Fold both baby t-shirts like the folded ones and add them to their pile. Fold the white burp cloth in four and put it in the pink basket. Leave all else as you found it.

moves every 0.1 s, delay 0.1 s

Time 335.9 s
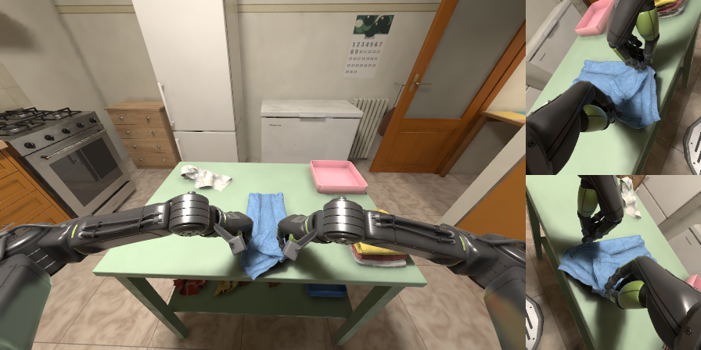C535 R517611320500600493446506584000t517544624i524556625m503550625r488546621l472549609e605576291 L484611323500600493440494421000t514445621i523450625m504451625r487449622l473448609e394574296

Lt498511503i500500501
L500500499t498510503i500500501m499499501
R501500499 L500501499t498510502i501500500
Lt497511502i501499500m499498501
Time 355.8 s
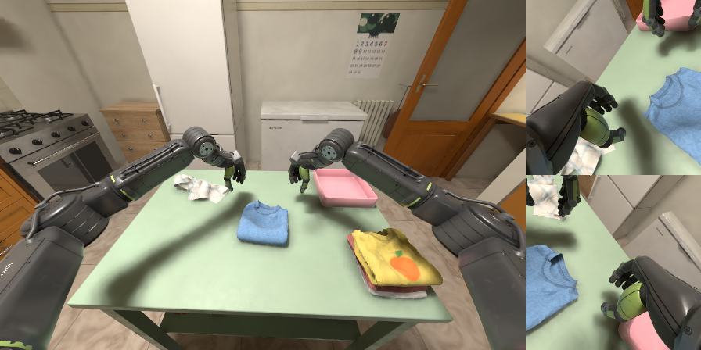C535 R528597372497600496465503594040t515520625i521574625m504574625r488575621l473577609e594566301 L475597375501600495451497413040t515481624i521426625m504426625r487425621l472424609e408566306

R486510488496514503500 L513511491495498498500
R487512489495514503500e492502504 L512512491495498498500
R488514490495514503500e491504504 L510513491496498499500
R490514491496513502500 L509514491496499499500
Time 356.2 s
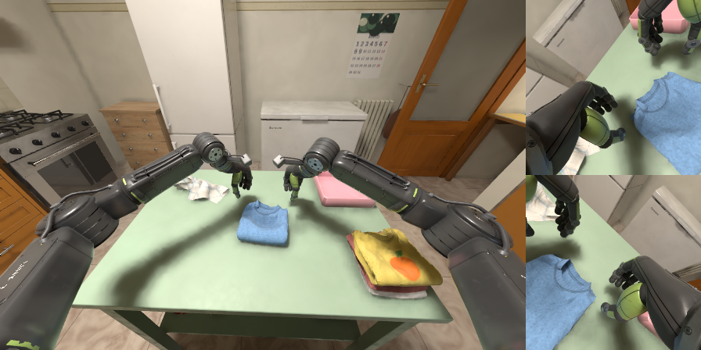C535 R522602367492599491485508599040t515520625i521574625m504574625r488575621l473577609e591568302 L481602371504599488454491412040t515481624i521426625m504426625r487425621l472424609e411568307

R491517491497508501500 L509516491
R492519492499503501500 L508517492
R495517495 L506514494
R497512497500500500500 L504510495
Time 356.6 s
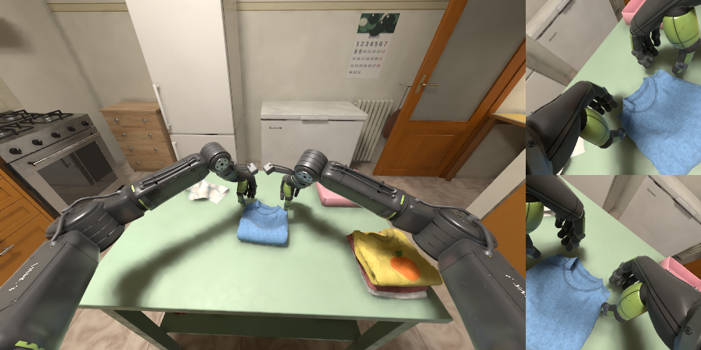C535 R518609363488599488498512599040t515520625i521574625m504574625r488575621l473577609e589572303 L485609368505599484455488412040t515481624i521426625m504426625r487425621l472424609e413572307

R498505498 L502505497
L500501498499499500500
L499499499
L500499499500500500500
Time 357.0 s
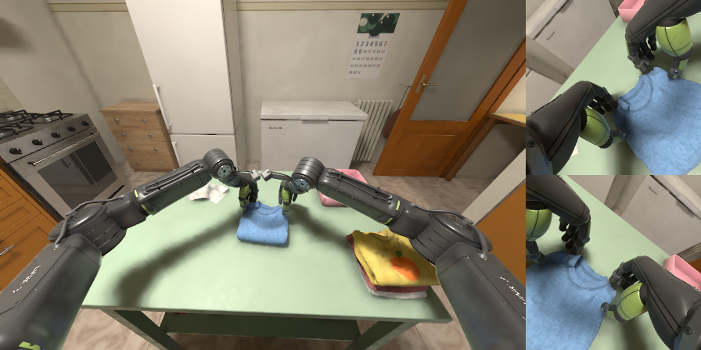C535 R517613363488599488498512599040t515520625i521574625m504574625r488575621l473577609e588574303 L486612367505599484455488412040t515481624i521426625m504426625r487425621l472424609e413574307

R501499499
R501500499 L500501499
R501502499 L499504499e499499500
R501503500 L499507499
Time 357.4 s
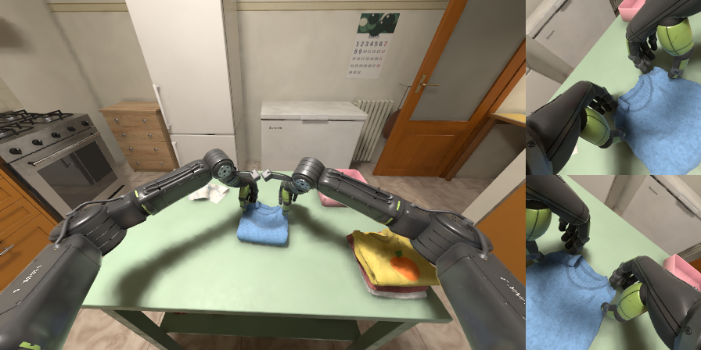C535 R517613363488599488498512599040t515520625i521574625m504574625r488575621l473577609e589574302 L486613367505598483455487412040t515481624i521426625m504426625r487425621l472424609e413574307

R501505500 L499508499501500499500
R501506500 L499509497
R501507499500501500500 L499508495
R500507499 L500507494
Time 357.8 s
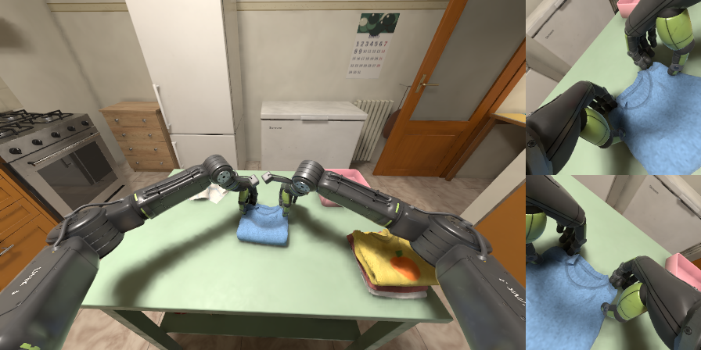C535 R517616363488599488498512599040t515520625i521574625m504574625r488575621l473577609e589576302 L486617366506599484455488411040t515481624i521426625m504426625r487425621l472424609e412575306

R500506499500500500500 L500507494
R500504499 L500506496
R500502499 L500505499
hold
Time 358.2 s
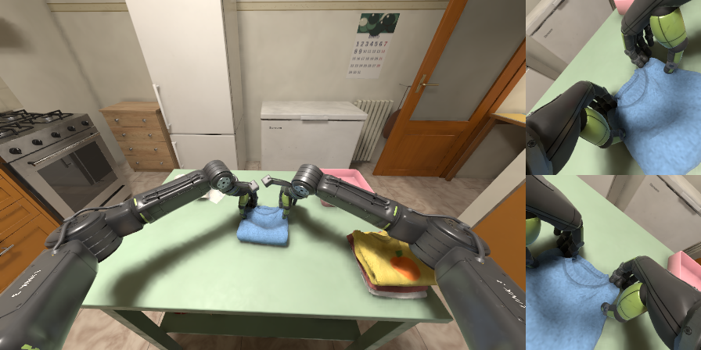C535 R517619363488599488498512599040t515520625i521574625m504574625r488575621l473577609e589577302 L486620365506599484455489411040t515481624i521426625m504426625r487425621l472424609e411577305

R500499500
Li500499501
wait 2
R500499498
R500499496
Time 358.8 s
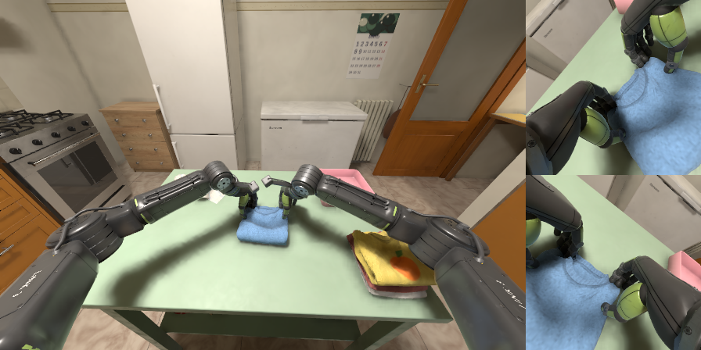C535 R517619363488599488498512599040t515520625i521574625m504574625r488575621l473577609e588577302 L486620365506599484455489411040t515481624i521426626m504426625r487425621l472424609e411577305

R500499494
R500499493
R500499493
R500500493
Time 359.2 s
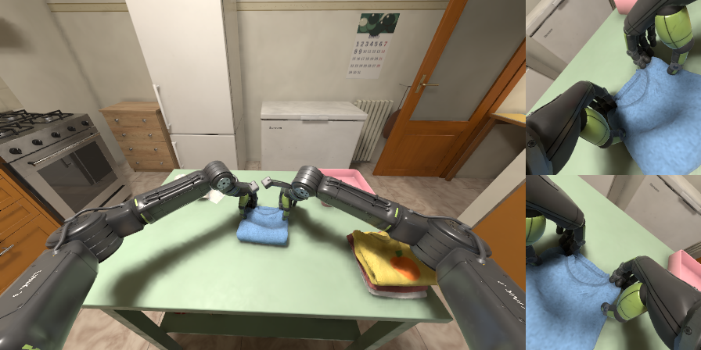C535 R517619361488599488498512599040t515520625i521574625m504574625r488575621l473577609e589578301 L486620365506599484455489411040t515481624i521426626m504426625r487425621l472424609e411577305

R500500494
R500499496
R500499497 Li500498500
hold
